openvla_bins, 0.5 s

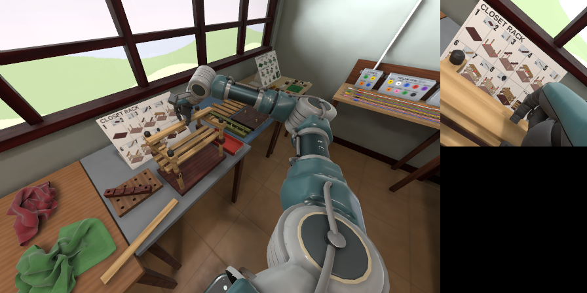R -151 -105 628, -5 69 72, -75 -50 42, 12, tips 15 31 124, 16 70 125, 7 44 63, -10 42 56, -22 41 51. Base. Camera 672, 0 -71 -70

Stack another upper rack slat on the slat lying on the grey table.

90 162 62 128 129 127 0 128 128 128 128 128 128 128 128 128 128 129 128 128 129 127 128 128 128
